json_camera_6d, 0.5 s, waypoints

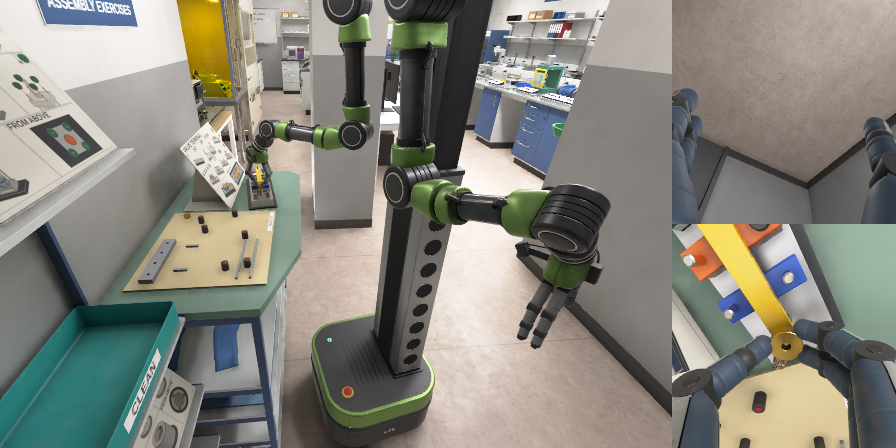R -320 -177 1377, -2 86 50, 99 10 -13, 16, tips 0 -17 145, 12 16 146, -12 16 146. L 391 169 596, 4 88 47, 81 -30 50, 126, tips 0 75 145, 12 -74 147, -12 -74 147. Base. Camera 649, 2 -86 -51
{"right": {"position": [-0.320, -0.177, 1.377], "rotation": [0.164, -0.496, 0.853, 0.986, 0.098, -0.132], "gripper": 0.016, "thumb": [0.000, -0.017, 0.145], "index": [0.012, 0.016, 0.146], "middle": [-0.012, 0.016, 0.146]}, "left": {"position": [0.391, 0.169, 0.596], "rotation": [-0.584, -0.358, 0.729, 0.811, -0.302, 0.501], "gripper": 0.126, "thumb": [0.000, 0.075, 0.145], "index": [0.012, -0.074, 0.147], "middle": [-0.012, -0.074, 0.147]}, "base": [0.000, 0.000, 0.000]}

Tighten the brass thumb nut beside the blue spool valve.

{"right": {"position": [-0.319, -0.176, 1.375], "rotation": [-0.603, -0.412, 0.683, 0.798, -0.292, 0.528], "gripper": 0.023, "thumb": [0.000, -0.021, 0.145], "index": [0.012, 0.019, 0.147], "middle": [-0.012, 0.019, 0.146]}, "left": {"position": [0.391, 0.169, 0.596], "rotation": [-0.584, -0.357, 0.729, 0.811, -0.302, 0.502], "gripper": 0.126, "thumb": [0.000, 0.075, 0.145], "index": [0.012, -0.074, 0.147], "middle": [-0.012, -0.074, 0.147]}, "base": [0.000, 0.000, 0.000]}
